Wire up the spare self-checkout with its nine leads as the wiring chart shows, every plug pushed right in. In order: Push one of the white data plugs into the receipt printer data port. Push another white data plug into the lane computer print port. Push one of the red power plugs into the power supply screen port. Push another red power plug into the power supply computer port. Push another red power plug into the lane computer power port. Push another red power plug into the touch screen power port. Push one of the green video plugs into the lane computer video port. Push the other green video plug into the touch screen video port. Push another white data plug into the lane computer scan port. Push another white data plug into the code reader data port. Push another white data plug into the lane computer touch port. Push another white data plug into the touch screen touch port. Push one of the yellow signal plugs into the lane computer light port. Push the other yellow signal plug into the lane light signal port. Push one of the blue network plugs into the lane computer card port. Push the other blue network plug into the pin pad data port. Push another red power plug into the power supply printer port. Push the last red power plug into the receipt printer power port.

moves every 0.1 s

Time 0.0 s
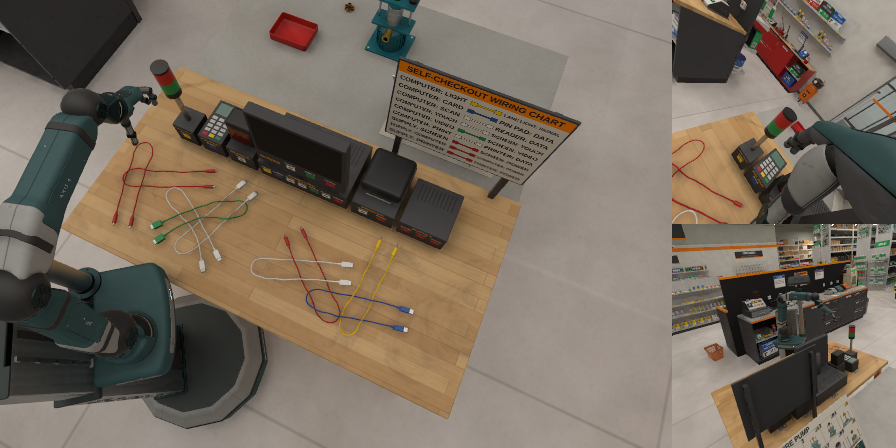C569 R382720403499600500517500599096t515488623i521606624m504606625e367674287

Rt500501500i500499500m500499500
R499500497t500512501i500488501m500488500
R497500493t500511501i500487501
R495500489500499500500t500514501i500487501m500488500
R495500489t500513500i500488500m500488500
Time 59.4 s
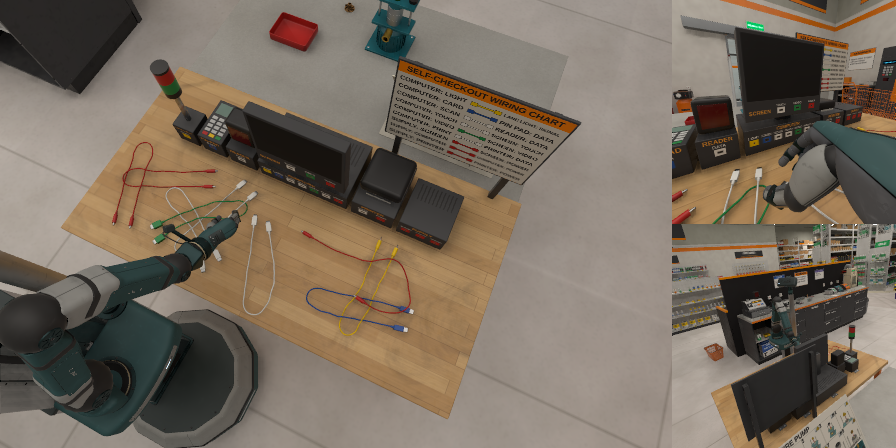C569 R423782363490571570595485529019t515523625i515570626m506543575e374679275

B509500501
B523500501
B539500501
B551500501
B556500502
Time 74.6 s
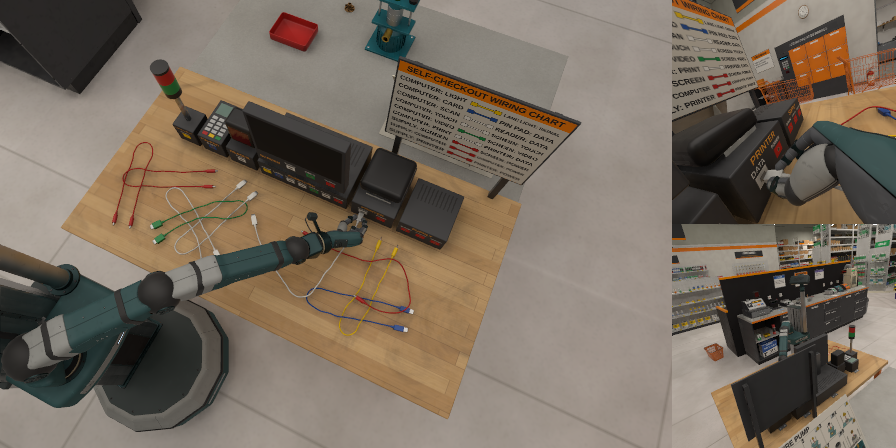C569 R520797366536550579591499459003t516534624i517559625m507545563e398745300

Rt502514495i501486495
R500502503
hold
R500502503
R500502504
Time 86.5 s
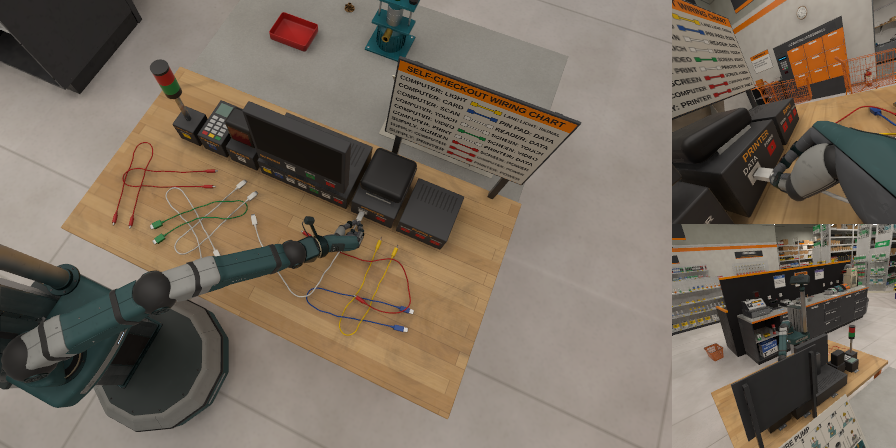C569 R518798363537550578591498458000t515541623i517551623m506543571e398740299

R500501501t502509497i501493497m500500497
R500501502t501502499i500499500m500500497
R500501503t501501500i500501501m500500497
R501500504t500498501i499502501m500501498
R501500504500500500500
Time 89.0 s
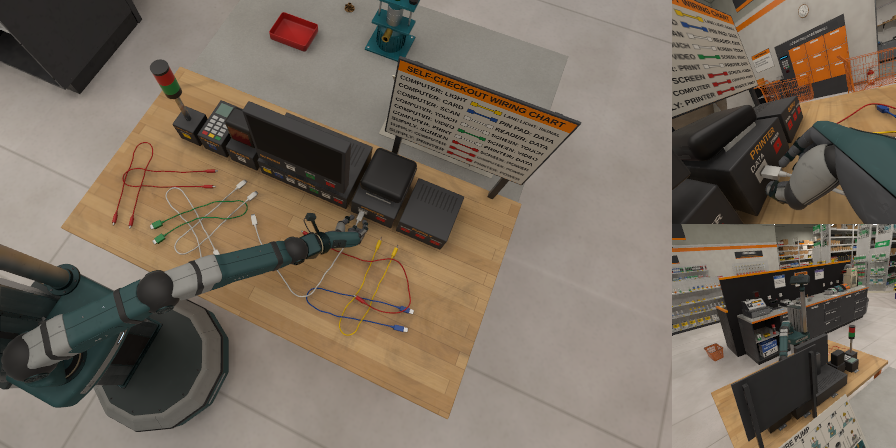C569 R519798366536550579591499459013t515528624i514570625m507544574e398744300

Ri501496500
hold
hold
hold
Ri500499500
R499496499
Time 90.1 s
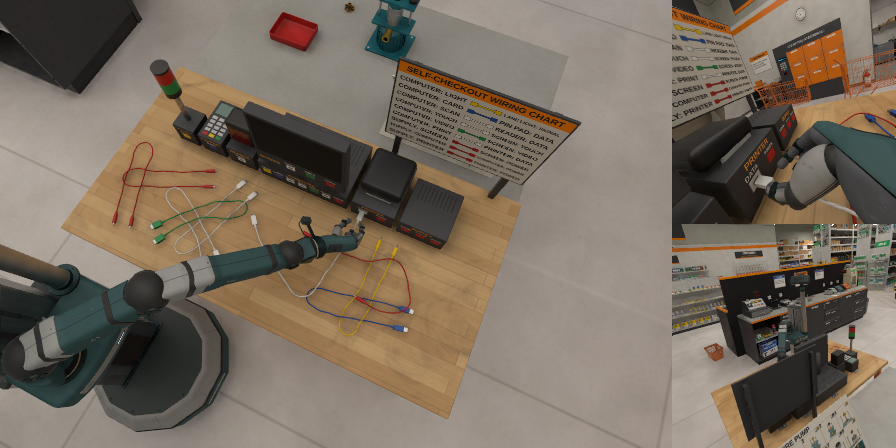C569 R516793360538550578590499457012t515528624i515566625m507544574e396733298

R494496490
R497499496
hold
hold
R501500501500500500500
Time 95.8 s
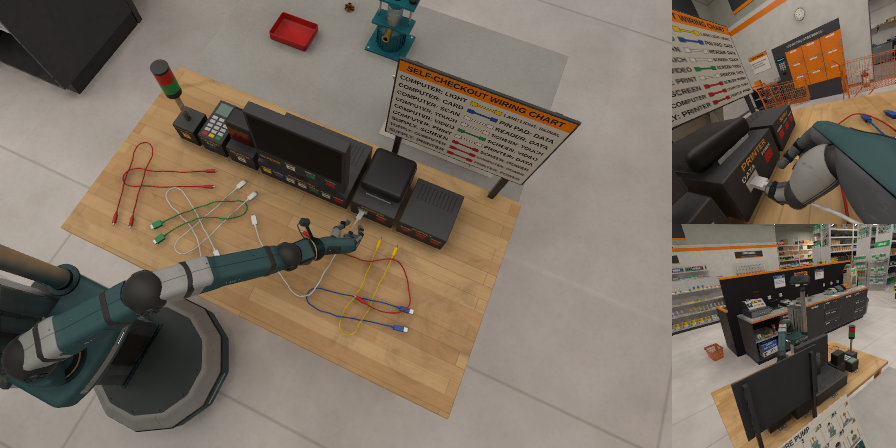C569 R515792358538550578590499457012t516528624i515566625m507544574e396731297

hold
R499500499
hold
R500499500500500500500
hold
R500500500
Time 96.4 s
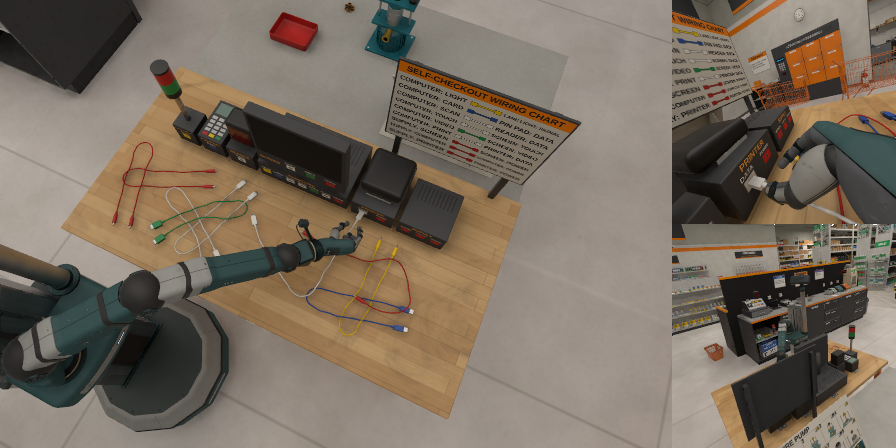C569 R515792358538550578590499457012t516528624i515566625m507544574e395730297

hold
hold
R503503507500499500500
R507506514
R509509518500498500500
R509510517
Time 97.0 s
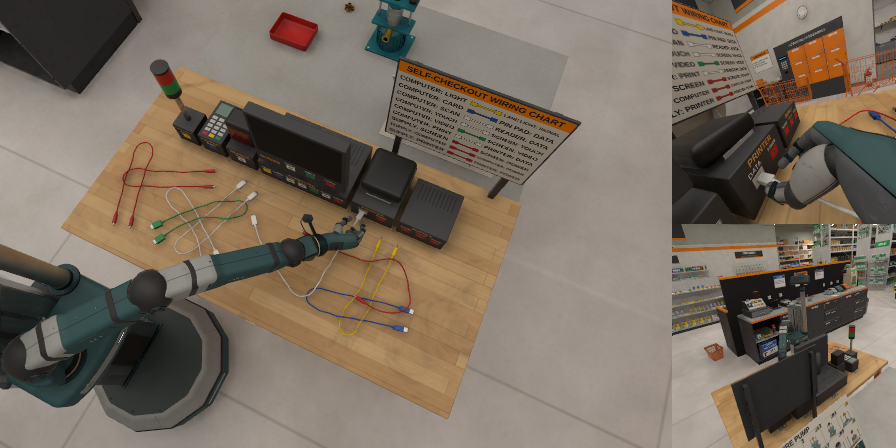C569 R517795364536550578591499459012t516528624i515566625m507544574e397736299

R507510513500499500500
R505509509
R503505505
hold
hold
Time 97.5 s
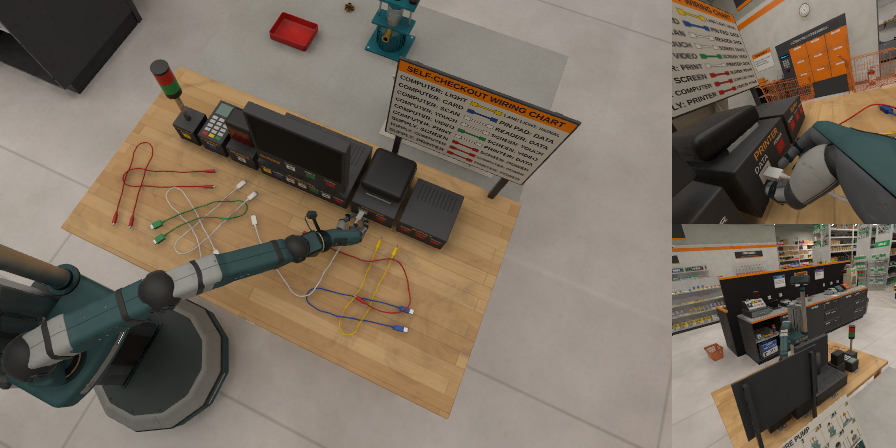C569 R519798367535550579591499459012t516528624i515566625m507544574e398746301

hold
Rt499505500i500496500
R500500500500500500500
Rt500505500i501496500
Rt500505500i500495500
Rt500504500
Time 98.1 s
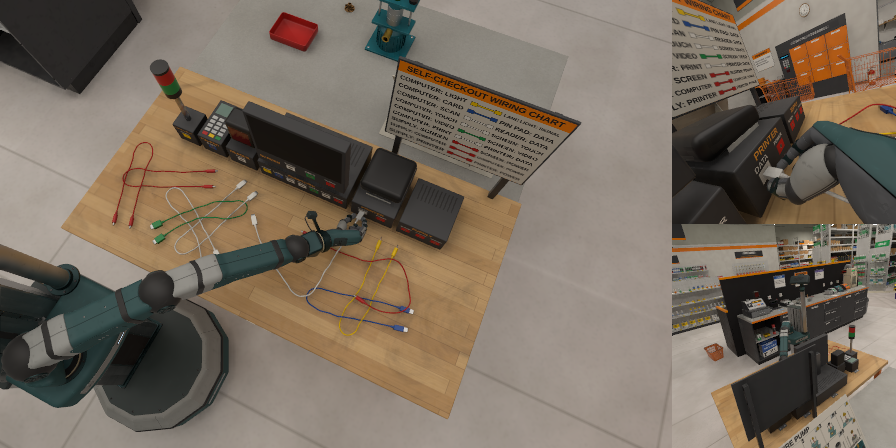C569 R519798367535550579591499459005t515533625i515562626m507544574e398746301

Rt500501500i500499500
Rt501514495i502486495m500500499
Rt503528487i505472487m500500497
Rt505538479i508463479
Rt505536480m500500497
Ri507462478m500500497
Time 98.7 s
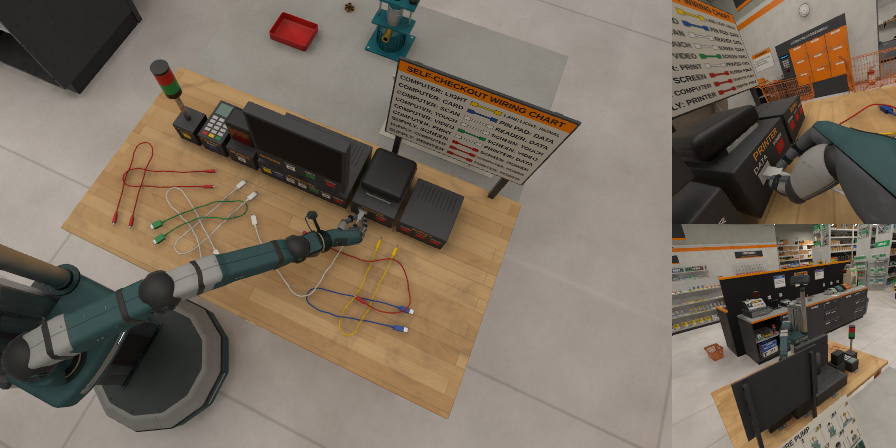C569 R519798367536550579591499459000t515537623i516561625m507544571e398746301

Rt505535481m500500497
Rm500500497
hold
Rm500500497
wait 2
Rt504535481m500500497
R499500501
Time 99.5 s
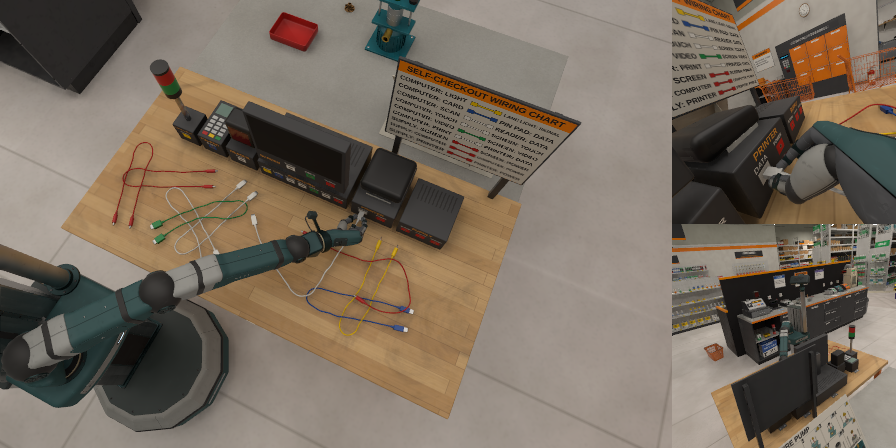C569 R519798367536550579591499459001t516537623i516561625m507544565e398746301

R500501502
hold
R501500503
R501500504
R501500505
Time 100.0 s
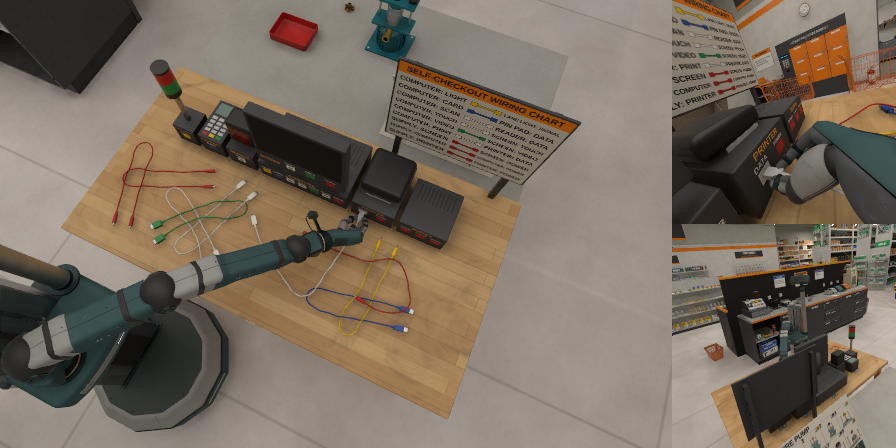C569 R520798367535550579591499459000t514537623i516561625m507544563e398747301

R501500505
R501501507500499499500
hold
hold
Rt508534482i508463479m500501500
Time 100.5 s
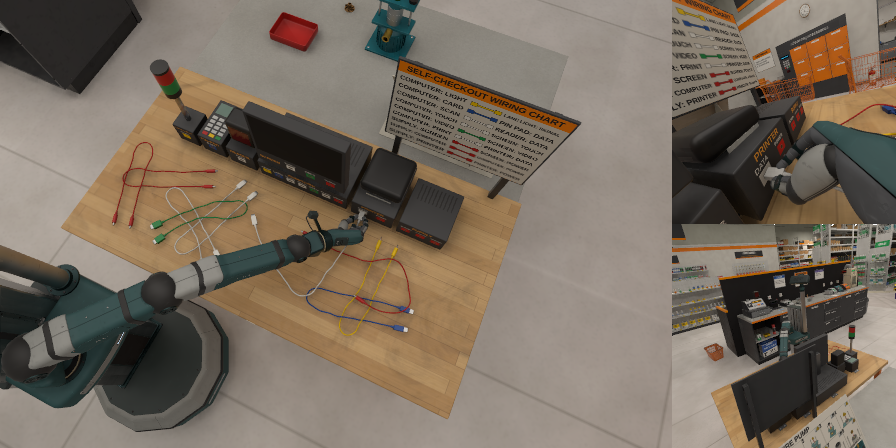C569 R520798367536550579591499460000t513537623i516561625m507544563e398749301

R500501506
hold
hold
hold
R500500504t504519493i504479492
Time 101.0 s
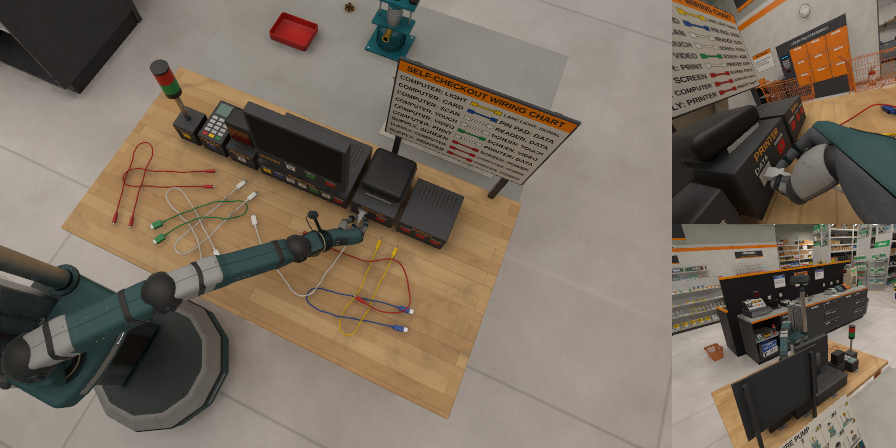C569 R520798367536550579591499460001t513537623i515561625m507545563e398749301

R500500502500500500500t499500500i500499500
Rt500498500i500502500
R500500502t500496500i499504500
Rt501493500i500504499m500500502
R500499500t502492500i500504499m500501504
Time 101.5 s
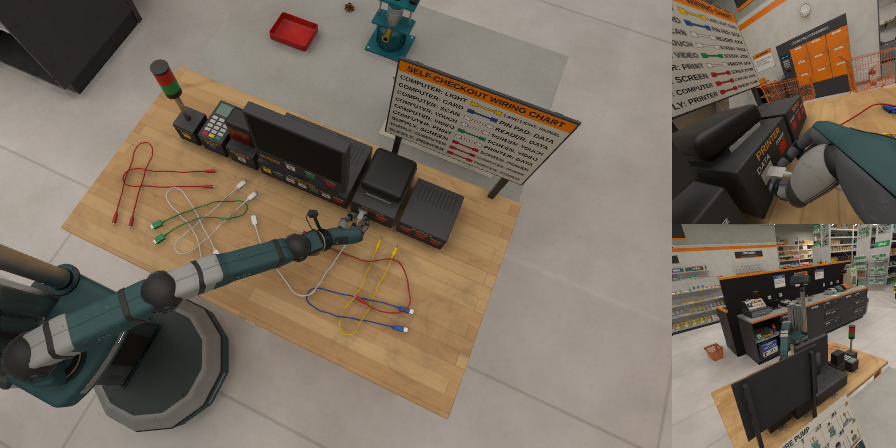C569 R520798368535550579592499460009t513531623i515566625m507545564e398748301

R499494498t502495501i500503500m499500506
R498489494i499499501m499500506
R495486488500501500500m499499504
R492488484
R491491484500502500500i500499499m500500502
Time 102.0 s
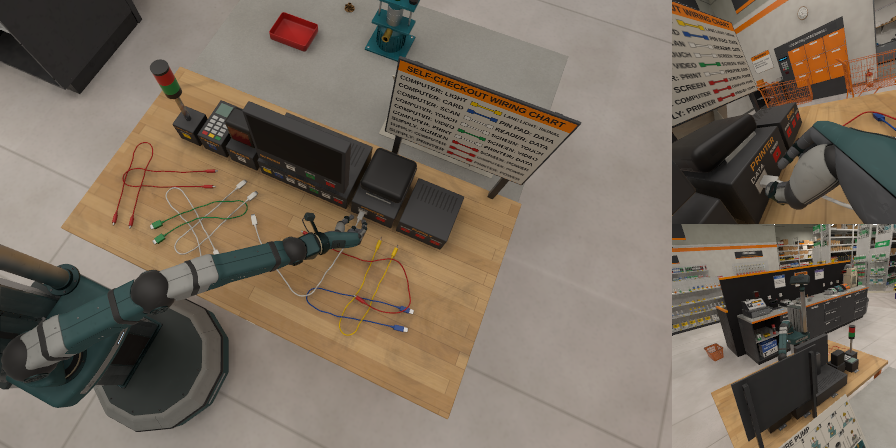C569 R518793363537550578591498458012t515528624i515566626m506544570e397739299

R492494486m500500502
R496497492m500500502
Rm500500502
R500500500
hold
R499498499t500498500i500502500m500499501
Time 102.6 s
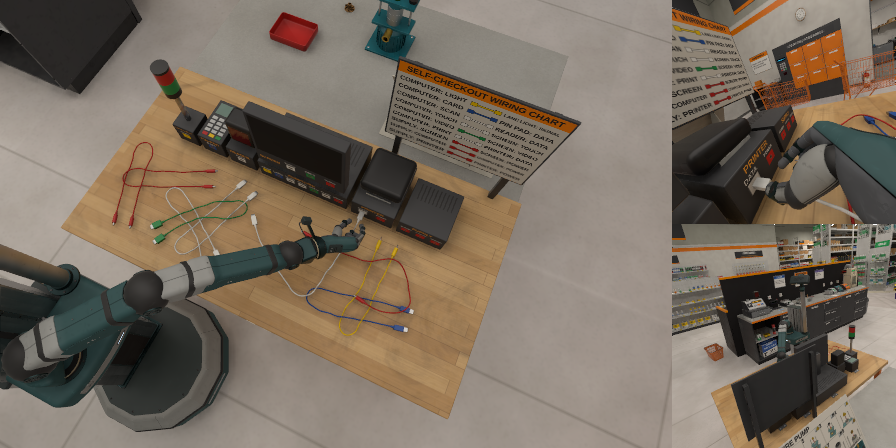C569 R516792360538550578590498457012t515528624i515566625m506544573e396733298

R497494495
R493488490500501500500t500498500
R481484491
R469483496500499500500
R458488506500497500500
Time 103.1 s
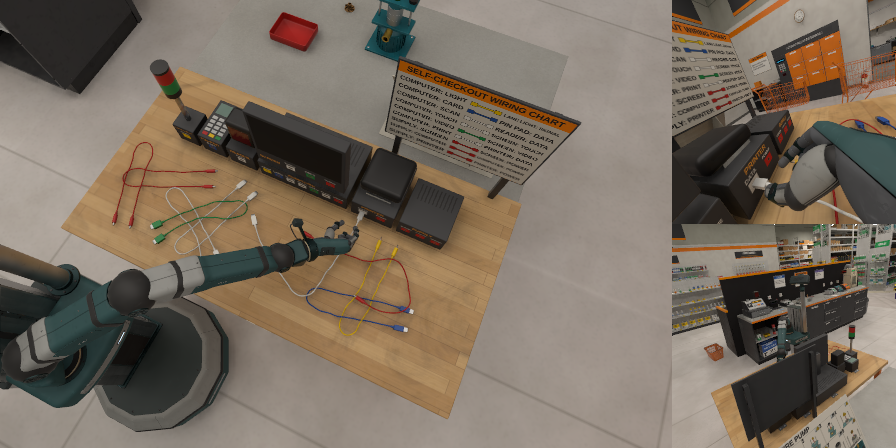C569 R509786357538550578590498457015t515526624i515568625m506543574e392721296

R452494514500495501500
R450497519500494501500
R449497520500494501500
R449497520500494500500
R449497521500493500500
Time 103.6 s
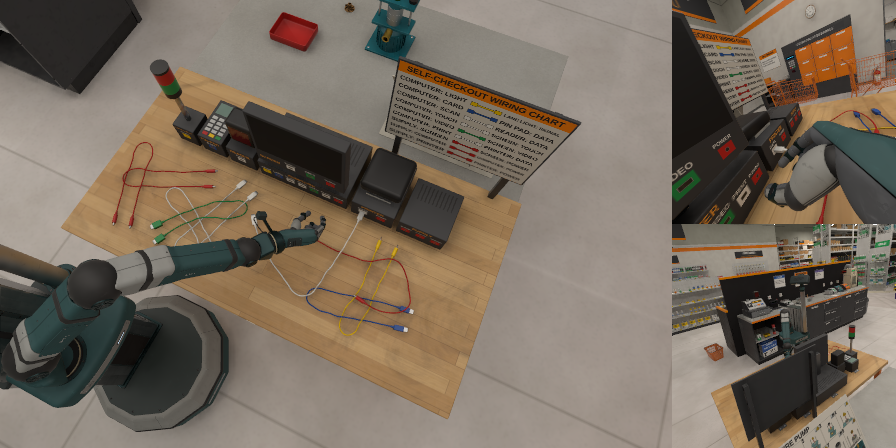C569 R484784364531550581594499465015t515526624i515568625m506543574e380706297

R451498520500493501500
R455498519500494501500
R465498515500495500500
R476499511500496500500
R488499507
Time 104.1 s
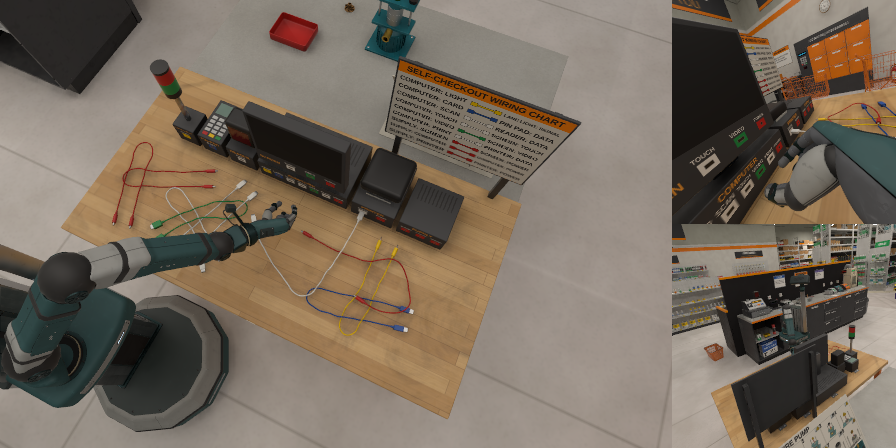C569 R465783371523550583596499474015t515526624i515568625m506543574e372698299

hold
R499500502
hold
hold
hold
B503500500
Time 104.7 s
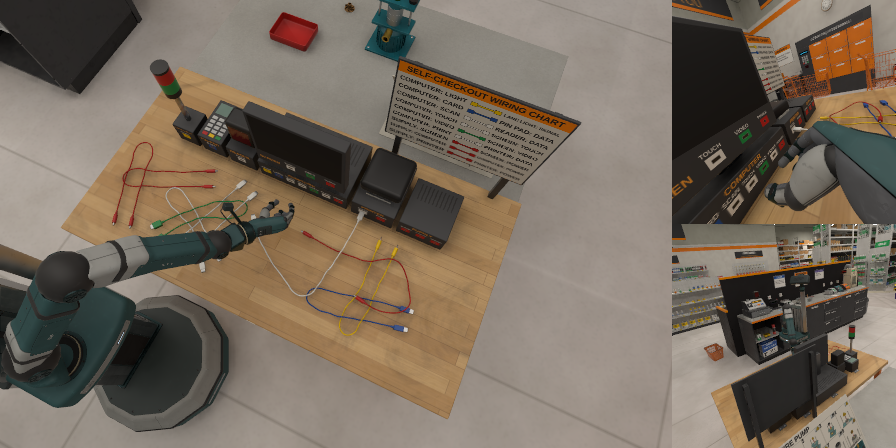C569 R464783372523550584597499474015t515526624i515568625m506543574e371698299

B511500500
B524500500
B537500500
B548500499
B556500499
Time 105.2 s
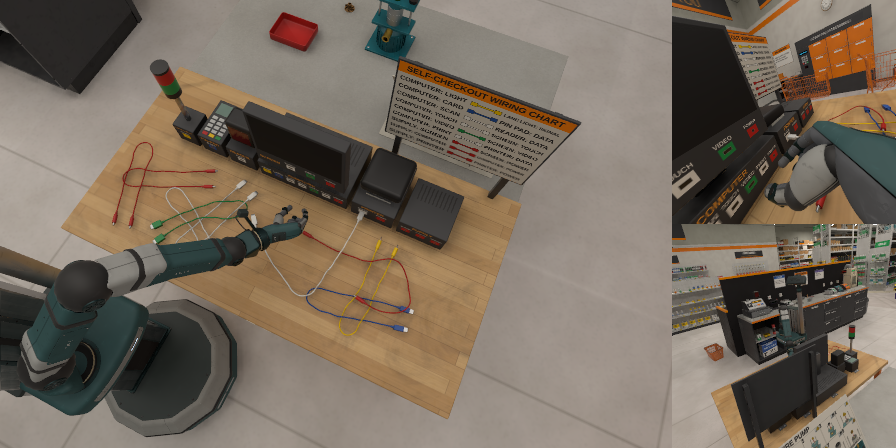C569 R476783367523550584597499474015t515526624i515568625m506543574e384698293

B562500499
B566500499
B568500499
B566500499
B562500499
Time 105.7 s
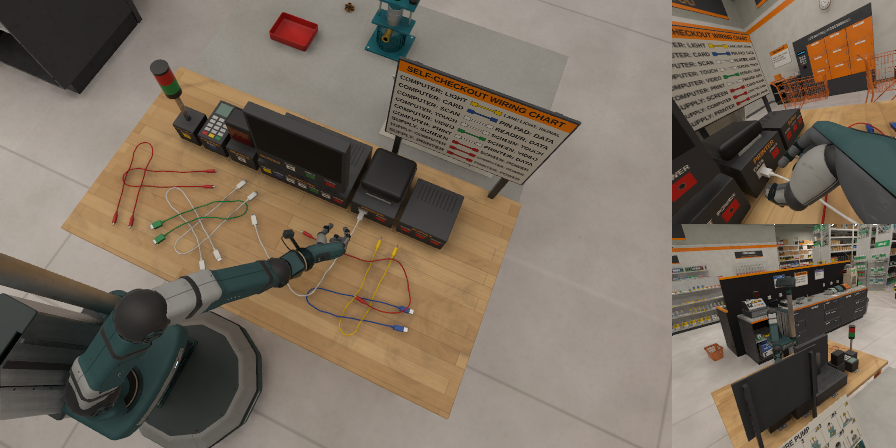C569 R507783352523550584597499474015t515526624i515568625m506543574e414698279

B555500499
B545500499
B534500499
B521500500
hold
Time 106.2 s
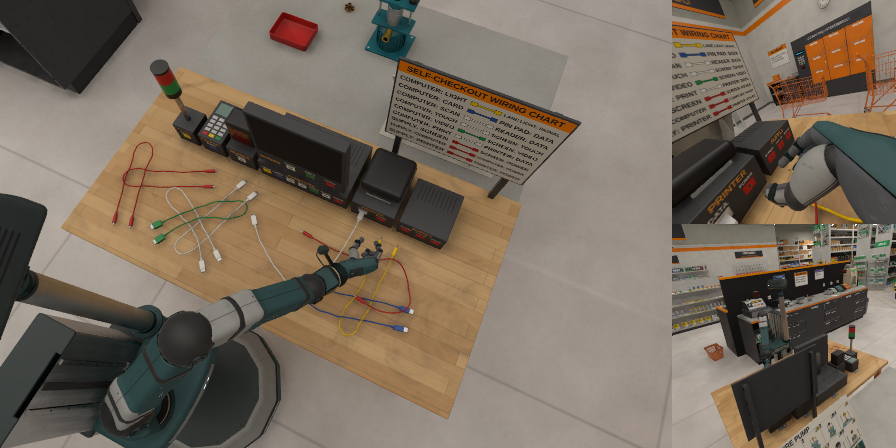C569 R526783342523550584597499474015t515526624i515568625m506543574e433698269

hold
hold
hold
R499500500
R490500502500499500500
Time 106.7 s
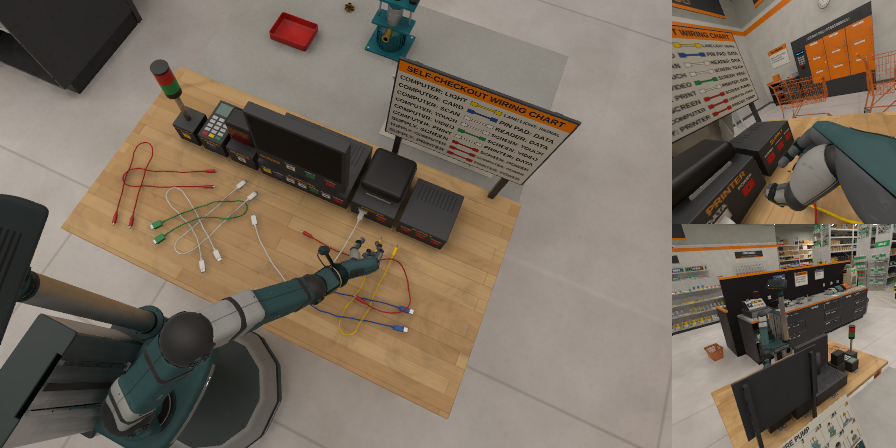C569 R526783342523550584597499474015t515526624i515568625m506543574e433698269

R480501503500498500500
R467502504500496500500
R455502507500495500500
R447503508500493500500
R445503509500493500500
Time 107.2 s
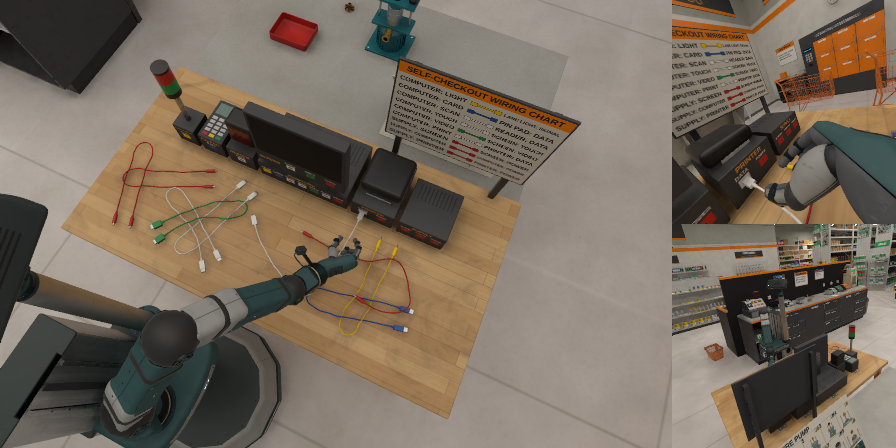C569 R508784345517550585598499481015t515526624i515568625m506543574e426693269

R444504510500492501500
R443505511500492501500
R443506510500491500500
R443508510500491500500
R444511511500491501500
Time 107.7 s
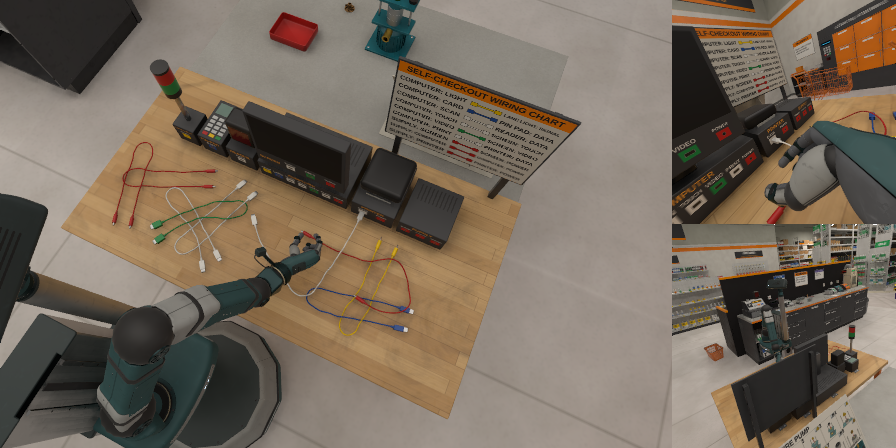C569 R479786349505550586600499495015t515526624i515568625m506543574e417688270

R444513511500490501500
R444514511500490500500
R444514510500490500500
R447513510500490501500
R451512509500490501500
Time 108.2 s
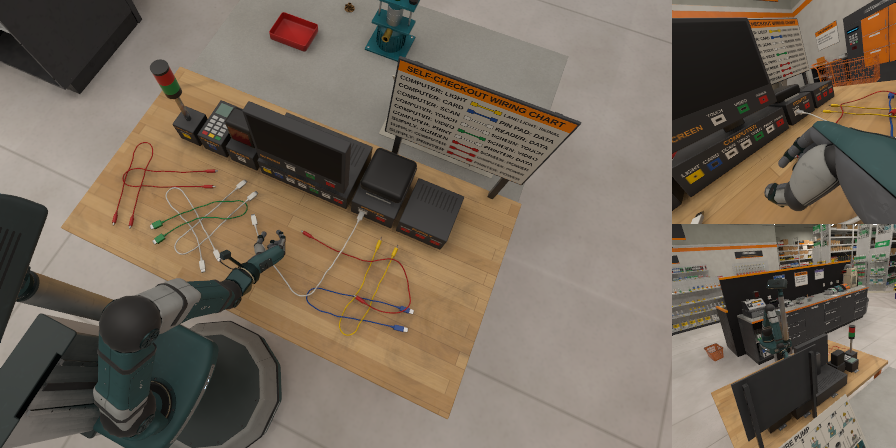C569 R452793353490550586599500512015t515526624i515568625m506543574e411688276

R461510507500492500500
R472507505500494500500
R485503504
hold
R498500501
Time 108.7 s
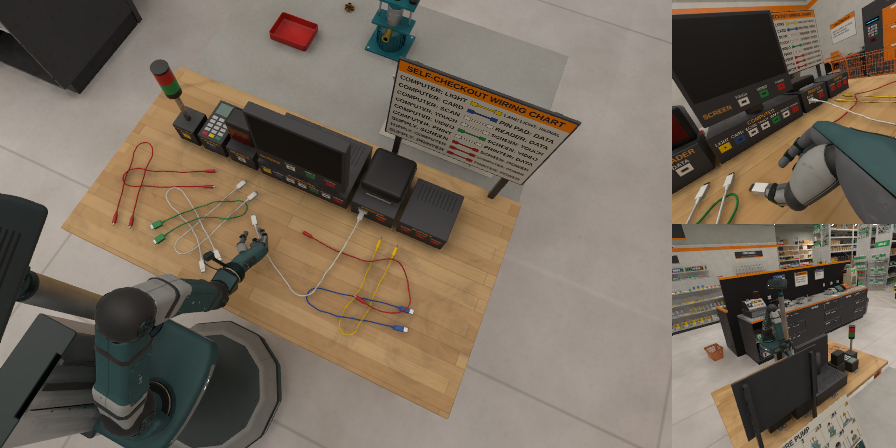C569 R440796355482550585598500521015t515526624i515568625m506543574e408689279

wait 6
R500500499
hold
hold
R500500500
hold
R499502504
R499505511500499500500
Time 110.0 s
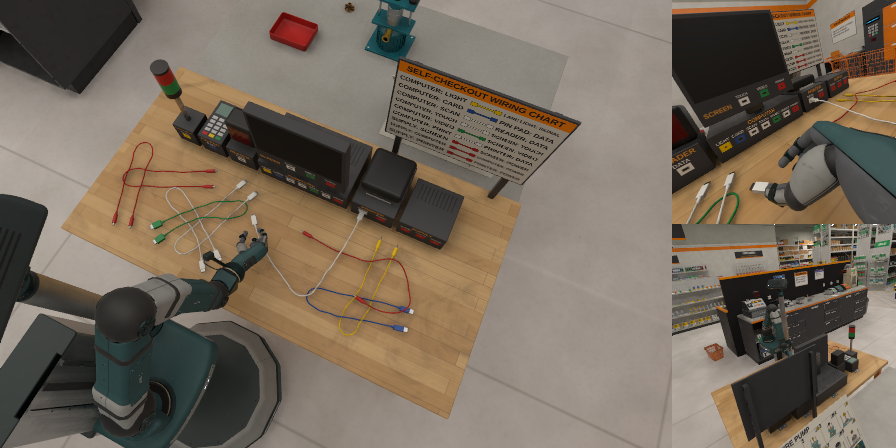C569 R439797356482550585598500521015t515526624i515568625m506543574e408689280

R498509519500498500500
R498512525500497500500
R498513522
R499513513500498500500
R499513505
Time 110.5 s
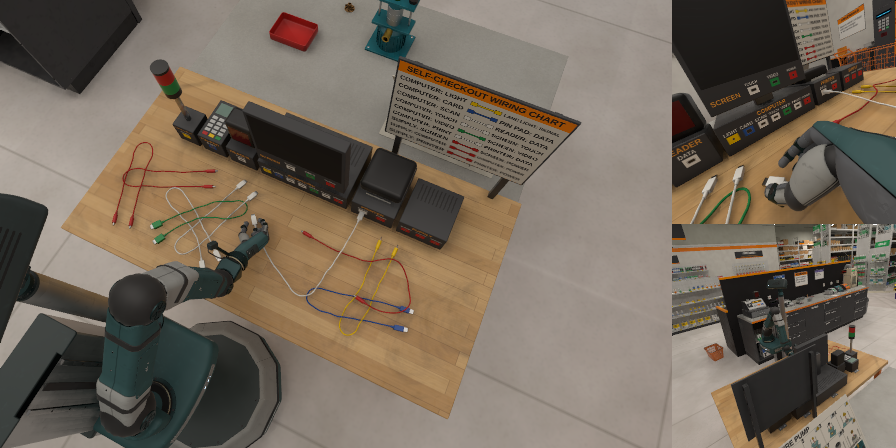C569 R438803366478550584597500525015t515526624i515568625m506543574e409696287

R500513501
R500511500
hold
R500503499500500500500
hold
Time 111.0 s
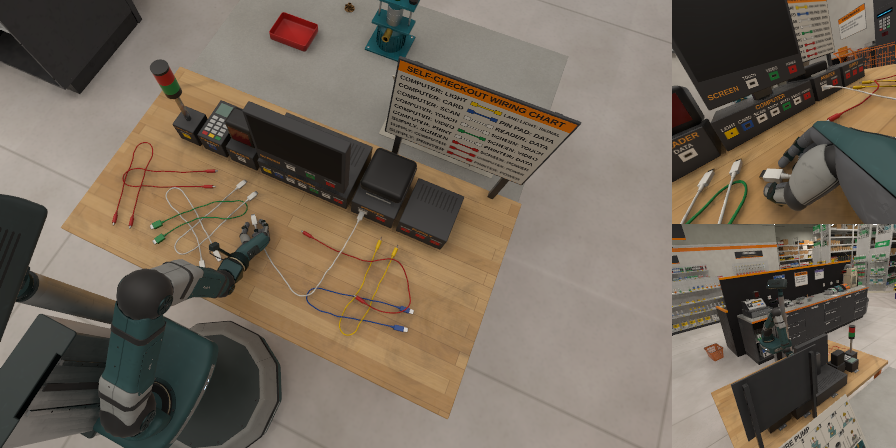C569 R438806366478550584597500525015t516526624i516568625m506543574e411699290

Ri499500501
Rt498505500i499497501
R500503500
R500504500t499505500i500494500
Rt499505500i500493500
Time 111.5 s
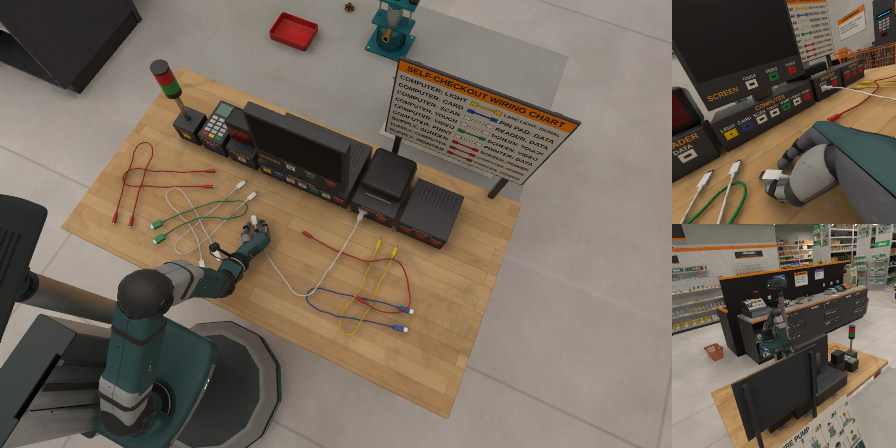C569 R439806366479549584597499525009t516530625i516565626m506543574e411699291

Rt499505500i500492500
Rt498505500i500491499
Rt498505500i500490499
Rt499502499i500493498
R498499499t499508497i501489496m500500499
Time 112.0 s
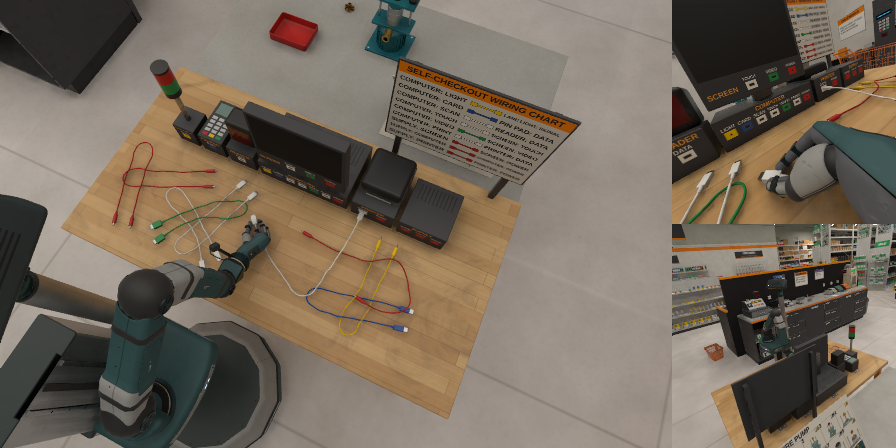C569 R439806366479549584597499525004t516533625i516560627m506543574e411699291

R499490499t500514495i502483494m500500497
R507481497500502501500t501518494i503482493
R522478493501505500500t501514496i502488496m500500497
R536483490502508500500t501509497i502492497m500500497
R546490488503510501500m500500497
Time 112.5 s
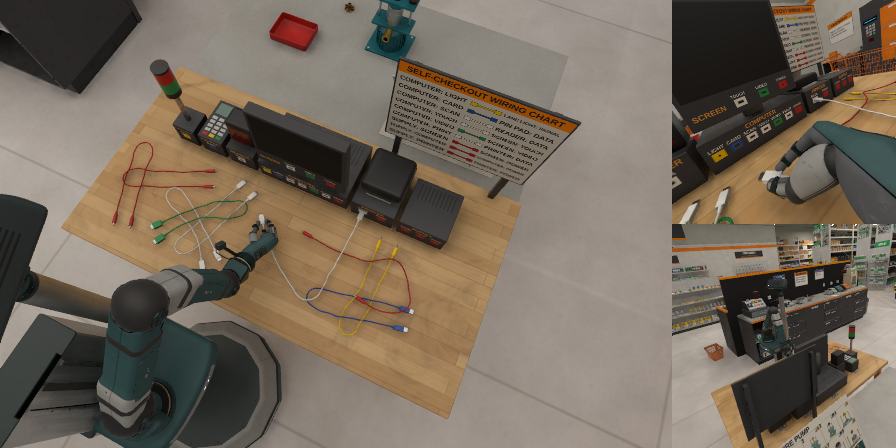C569 R449798363485548586599500517003t516533625i516559626m506543570e411694284

R550494486503511501500m500500497
R552496485503511500500t501510497i501490497m500500497
R553496484503511500500t501511497i501489497m500500497
R553497484503511500500t501510497i501490497m500500497
R554496484503510499500t501511497i501488496m500500497
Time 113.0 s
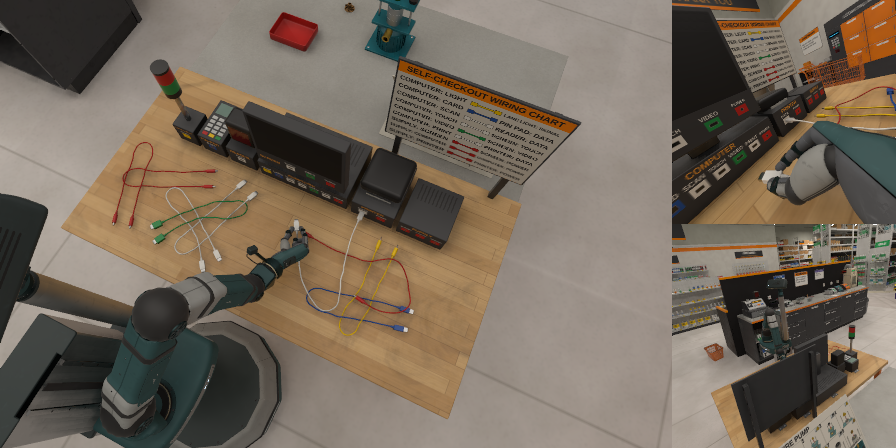C569 R476796356501543590600500498003t516533624i516559626m506544565e421696280

R554496484503510499500t501513497i502487496m500501498
R553497484503510500500t501514496i502486495m500501498
R553496484503510500500t502516495i503484495
R554496484503509499500t502517494i503482494
R554496483503509499500
